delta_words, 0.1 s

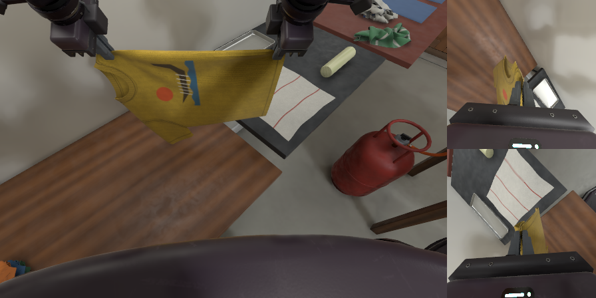R 122 267 419, -1 90 43, 1 43 -90, 4. L -256 265 415, -1 90 43, -1 -43 90, 4. Base. Camera 631, 0 85 53, 100 0 0

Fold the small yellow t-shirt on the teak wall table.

R right 12 up 6 away 20 tipaway 1 ccw 3 open 2 L right 13 up 6 away 4 tipaway 1 ccw 2 close 4
